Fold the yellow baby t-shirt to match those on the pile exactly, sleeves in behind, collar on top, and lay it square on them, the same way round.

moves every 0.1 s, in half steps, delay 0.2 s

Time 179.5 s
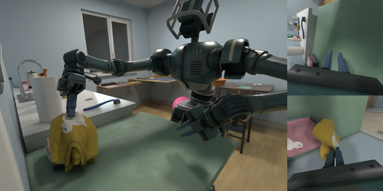C513 R438541357504585447571460441006e463505455 L533568375445562556547578460018e637521343

R481508517500500497500
R481510517
R482514516499500499500e493504516
R482516516497500497500e492504514
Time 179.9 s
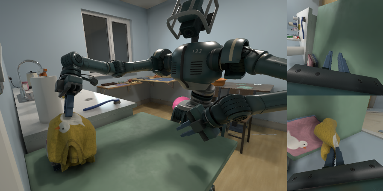C513 R433543361506585447570459442006e461507457 L533568375445562556547578460018e637521343

R482516516
R482518516499500499500
R483518517499500499500
R483518517
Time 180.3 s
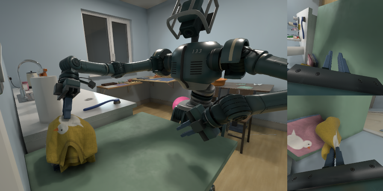C513 R430546364507584446569457442006e460508460 L533568375445562556547578460018e637521343

R485516516497500497500
R485516513
R483518515
R483518515499500499500
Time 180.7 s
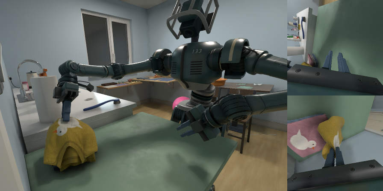C513 R426550368508583445569455443006e459510463 L533568375445562556547578460018e637521343

R485520516497500497500
R486520514
R483518515
R483516515
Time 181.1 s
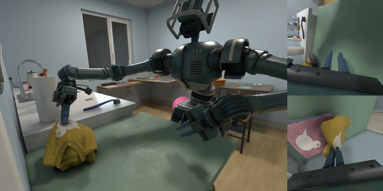C513 R423554371509582444568453443006e458513465 L533568375445562556547578460018e637521343

R483518515
R486516514
R488514513
R488512510
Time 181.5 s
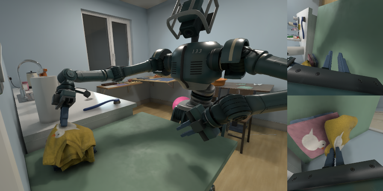C513 R420557374509582443568453444006e458514466 L533568375445562556547578460018e637521343

R490510507
R494506506
R496504504
R497502503
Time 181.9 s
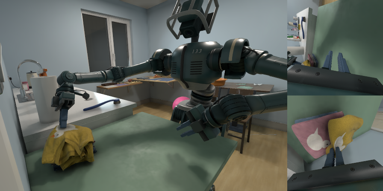C513 R418560376509582443568453444006e458515466 L533568375445562556547578460018e637521343

R499502501
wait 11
L497500500501498499500
L494500497504496498504
L489498495506494497500
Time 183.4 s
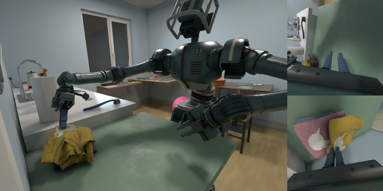C513 R417560376509582443568453443006e458516467 L533568375445562556547578460018e637521343

L483498495508490497505
L476496491513486495500
L471496489517484494504
L463494487520480491500
